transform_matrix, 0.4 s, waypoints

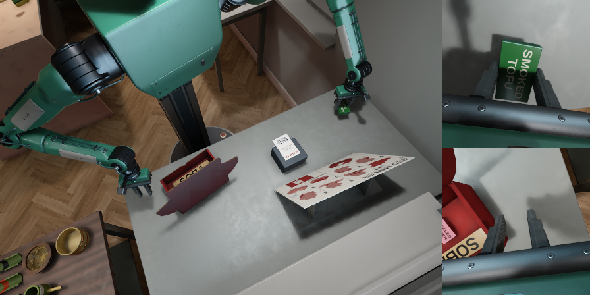R 255 -360 147, 32 -14 -94, -42 -91 0, 31. L 430 619 65, 9 -6 -99, -48 -88 1, 48. Base. Camera 697 -179 1049, -41 18 -89, 58 81 -10
right matrix: 0.851 -0.421 0.315 0.255 -0.396 -0.907 -0.143 -0.360 0.346 -0.004 -0.938 0.147; gripper: 0.031
left matrix: 0.872 -0.482 0.090 0.430 -0.479 -0.876 -0.057 0.619 0.106 0.007 -0.994 0.065; gripper: 0.048
base: 0.000 0.000 0.000

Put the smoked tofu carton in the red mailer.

right matrix: 0.849 -0.421 0.318 0.253 -0.396 -0.907 -0.142 -0.360 0.348 -0.005 -0.937 0.148
left matrix: 0.871 -0.482 0.093 0.428 -0.479 -0.876 -0.057 0.618 0.109 0.005 -0.994 0.067; gripper: 0.046
base: -0.069 -0.009 -0.077
